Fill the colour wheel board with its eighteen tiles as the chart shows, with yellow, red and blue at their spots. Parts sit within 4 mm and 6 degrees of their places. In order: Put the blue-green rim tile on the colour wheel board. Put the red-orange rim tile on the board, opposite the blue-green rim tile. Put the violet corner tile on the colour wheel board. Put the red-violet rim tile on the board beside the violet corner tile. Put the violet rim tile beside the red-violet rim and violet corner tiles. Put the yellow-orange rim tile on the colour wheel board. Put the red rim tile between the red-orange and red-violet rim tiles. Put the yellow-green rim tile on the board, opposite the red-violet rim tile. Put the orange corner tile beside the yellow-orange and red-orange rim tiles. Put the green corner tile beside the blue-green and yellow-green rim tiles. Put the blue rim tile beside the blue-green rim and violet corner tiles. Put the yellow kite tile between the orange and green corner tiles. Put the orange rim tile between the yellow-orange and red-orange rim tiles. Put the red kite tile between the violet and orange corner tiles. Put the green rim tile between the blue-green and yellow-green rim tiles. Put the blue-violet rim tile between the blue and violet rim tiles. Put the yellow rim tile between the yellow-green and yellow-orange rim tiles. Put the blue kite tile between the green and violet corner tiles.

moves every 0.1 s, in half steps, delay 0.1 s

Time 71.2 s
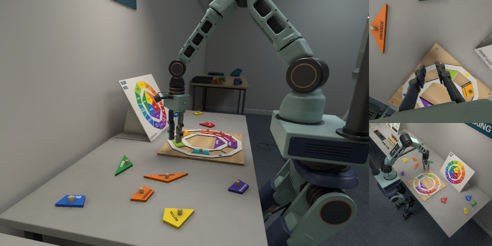C518 R493590477500600500429500571032e548452474

R486504381498442499500e478502470
R484508379498442499500e473508470
R488512382500444500500e468512466
R487514389500444500500e465514467
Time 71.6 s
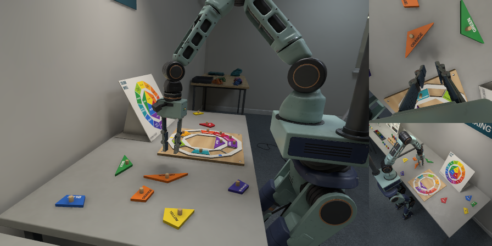C518 R490591451500600500406500534032e543452466

R488514400498444499500
R490512420497450500500
R493510435499458502500
R494506459499474502500
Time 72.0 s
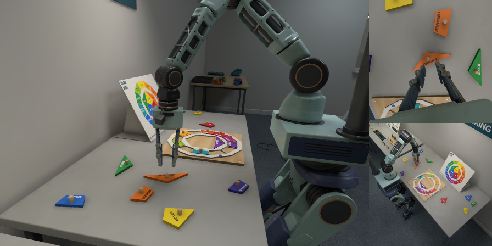C518 R488594433501600500400501498032e536456460

R496504473500486500500
hold
hold
R502500501
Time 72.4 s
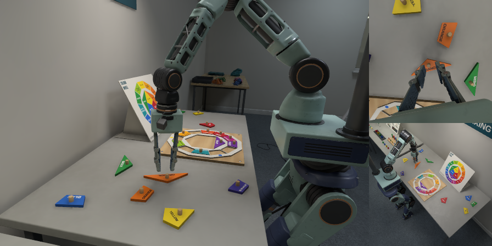C518 R487595426500600501401500485032e533457457

hold
R500502500
R503506503
R506512505500498500500
R507522503
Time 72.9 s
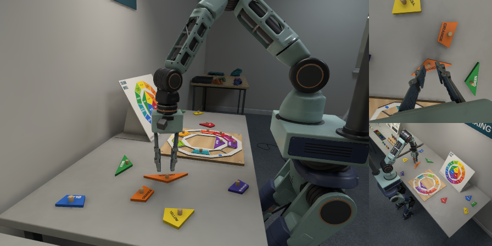C518 R487596426500600500401500485032e533457457

R505528504
R503528503
R500524500500498500468
R500514500
